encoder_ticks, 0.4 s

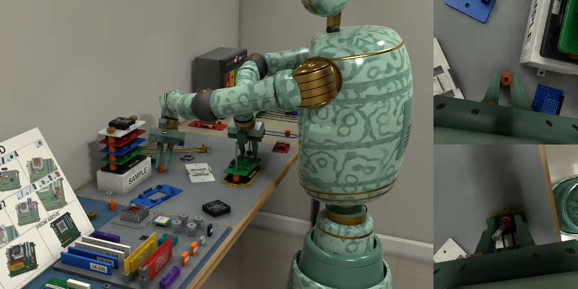R joints 87 2 -102 106 128 -130 63, 330 -22 61, 0 -38 -93, -100 0 0, 32. L joints 81 1 -89 48 101 -118 -2, 584 107 22, 0 40 -92, 100 -1 0, 19. Torso joints 293. Base. Camera -210 1570 698, 36 -87 -34, -92 -38 1
3042,2069,892,3253,3508,569,2770,32,2974,2054,1036,2589,3193,700,2031,19,293,0,0,2048

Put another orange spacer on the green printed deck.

3089,2068,900,3270,3554,575,2776,32,2973,2052,1036,2585,3191,702,2027,14,293,0,0,2048
